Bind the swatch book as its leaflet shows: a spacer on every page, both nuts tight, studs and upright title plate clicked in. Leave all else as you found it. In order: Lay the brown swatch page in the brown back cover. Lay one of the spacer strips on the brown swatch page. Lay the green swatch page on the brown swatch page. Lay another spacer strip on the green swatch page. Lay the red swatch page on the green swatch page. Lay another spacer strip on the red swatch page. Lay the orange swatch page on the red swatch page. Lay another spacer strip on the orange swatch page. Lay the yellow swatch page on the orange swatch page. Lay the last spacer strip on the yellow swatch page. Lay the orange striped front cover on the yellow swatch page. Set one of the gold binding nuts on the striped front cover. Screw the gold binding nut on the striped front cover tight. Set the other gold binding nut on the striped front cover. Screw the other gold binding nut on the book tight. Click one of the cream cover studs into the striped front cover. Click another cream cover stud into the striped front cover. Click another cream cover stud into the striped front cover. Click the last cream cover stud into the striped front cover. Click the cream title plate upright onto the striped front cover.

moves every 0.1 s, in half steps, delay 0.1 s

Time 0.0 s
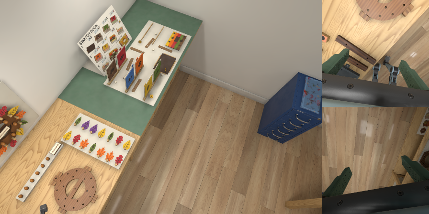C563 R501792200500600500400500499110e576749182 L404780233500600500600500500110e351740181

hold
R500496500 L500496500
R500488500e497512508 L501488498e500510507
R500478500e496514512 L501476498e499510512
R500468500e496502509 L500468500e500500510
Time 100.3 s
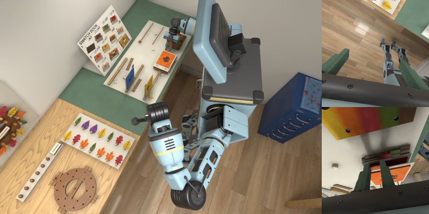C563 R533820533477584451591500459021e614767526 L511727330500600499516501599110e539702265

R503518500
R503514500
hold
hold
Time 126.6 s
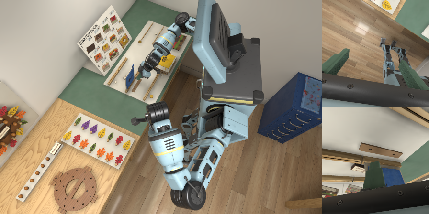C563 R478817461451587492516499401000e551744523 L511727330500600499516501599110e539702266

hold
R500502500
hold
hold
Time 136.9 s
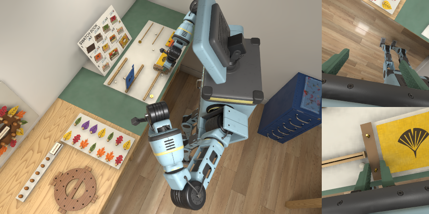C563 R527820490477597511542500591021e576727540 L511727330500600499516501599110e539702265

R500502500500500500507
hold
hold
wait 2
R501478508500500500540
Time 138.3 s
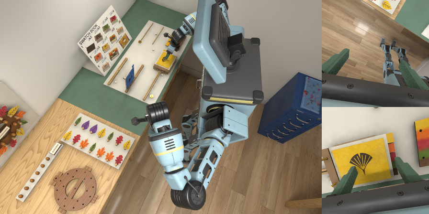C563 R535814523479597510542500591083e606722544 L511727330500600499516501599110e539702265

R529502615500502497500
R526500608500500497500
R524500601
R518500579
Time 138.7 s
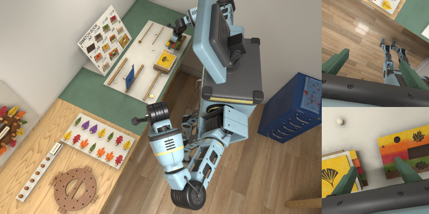C563 R540814546481598509543500590083e617721542 L511727330500600499516501599110e539702265

R514500558500500497500
R507500530
hold
hold
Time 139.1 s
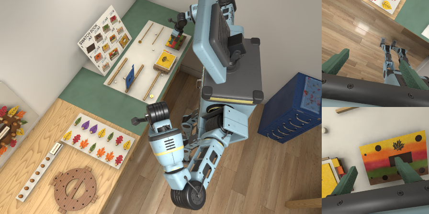C563 R543814557482598508543500590083e619720542 L511727330500600499516501599110e539702265

hold
R506520495502498501500
R513540492
R516546492502498501500
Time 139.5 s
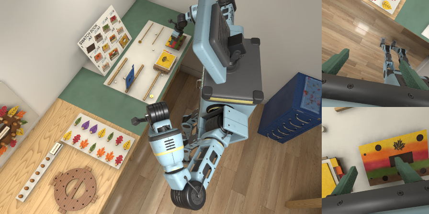C563 R544817556482598509542500591083e618720542 L511727330500600499516501599110e539702265

R509538494
R505530496499498502500
R501522498
R503512500500500500500
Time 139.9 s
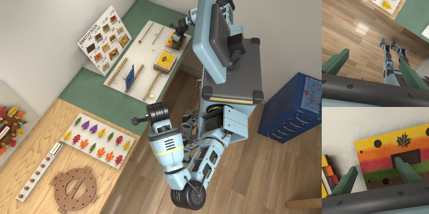C563 R546824555481598509541500591083e616721543 L511727330500600499516501599110e539702265

R500504500
hold
hold
R500500500500500500460
R500500500500500500460
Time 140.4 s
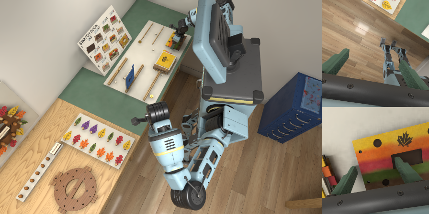C563 R546825555481598509542500591083e615721543 L511727330500600499516501599110e539702265

R500500500500500500460
R498500499500500500460
R498500499500500500490
R500500500500500500490
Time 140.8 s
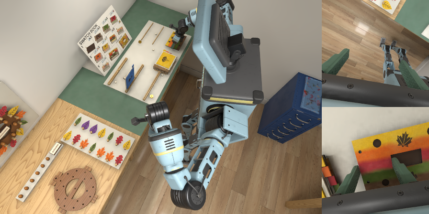C563 R546825555481598509542500591070e615721543 L511727330500600499516501599110e539702265

R500500500500500500490
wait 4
R498476493
R497454480
R491452448e526500495
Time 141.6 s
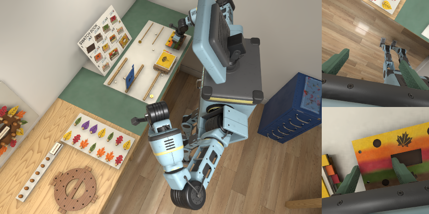C563 R545822554481598509542500591070e616721543 L511727330500600499516501599110e539702265

R487462418e515504496
R480472400
R480478394
R478484393498500499500
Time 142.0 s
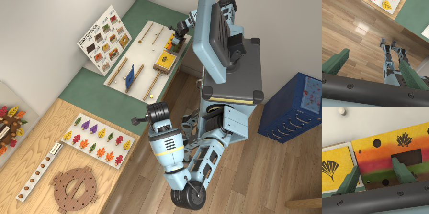C563 R542814536481598510542499591070e619721542 L511727330500600499516501599110e539702265

R478484393
R483484397
R488484406
R491494428498500499500
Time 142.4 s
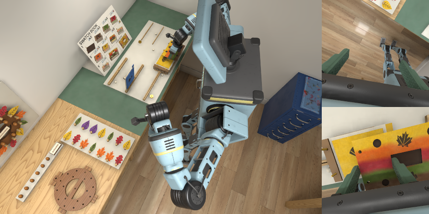C563 R538811514481598509542500591070e610722544 L511727330500600499516501599110e539702266

R495506454
R498508479
hold
R500500500
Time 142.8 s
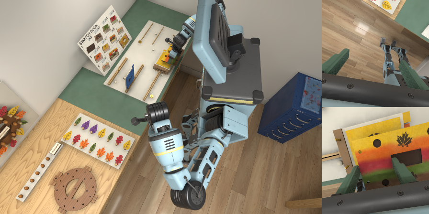C563 R538811506482598509542500591070e602723544 L511727330500600499516501599110e539702266

hold
R497500498
R478500489
R458502479502500501500e440500497
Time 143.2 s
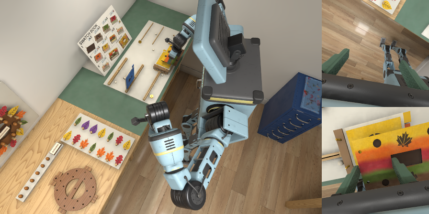C563 R537812505482598508542500591070e601723544 L511727330500600499516501599110e539702265

R445502471
R443504469
R458512476
R474514485
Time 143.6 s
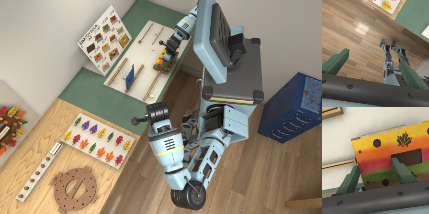C563 R526813499481598509542499591070e587723543 L510727330500600499516501599110e539702265

R488514493
R498514499
R503516500
R500518500
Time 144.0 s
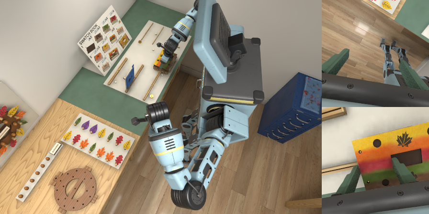C563 R523816498481598509542500591070e581725542 L511727330500600499516501599110e539702266

R500516500
R500512500
R498508499
hold
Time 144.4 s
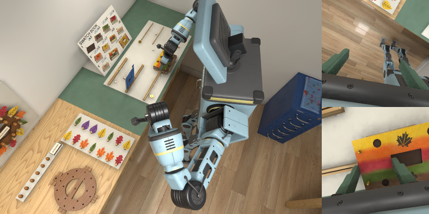C563 R523819498481598509542500591070e580726541 L511727330500600499516501599110e539702265

R500500497
R502500497
R506500499
R505500504
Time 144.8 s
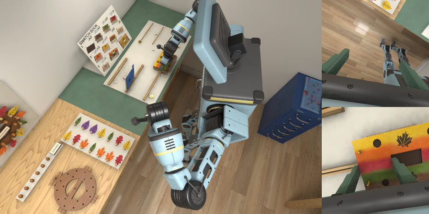C563 R523819497481598509542499591070e579727541 L511727330500600499516501599110e539702265

R501502506
R496502505
R494502501
R492502497
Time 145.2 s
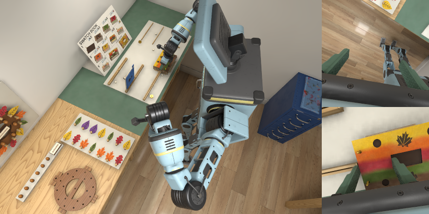C563 R523819498481598509542499591070e580726541 L511727330500600499516501599110e539702265

R499502494
R505502494
R508502499
R508502506
